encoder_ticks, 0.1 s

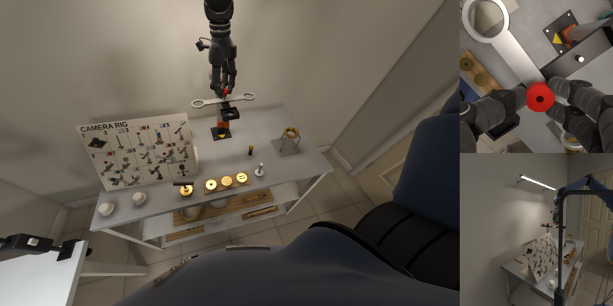R joints 141 25 -129 115 -60 34 -149, 674 -117 347, 2 -2 -100, 79 -61 2, 19, tips 0 -20 176, 15 22 178, -15 21 178. Torso joints 630. Base. Camera 129 -21 660, 61 -13 -78, -22 -98 0
3658,2331,579,3358,1370,2440,354,19,0,-20,176,15,22,178,-15,21,178,630,0,0,2048

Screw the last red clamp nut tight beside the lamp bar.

3656,2331,578,3359,1371,2437,355,4,0,4,165,15,2,170,-15,0,170,630,0,0,2048
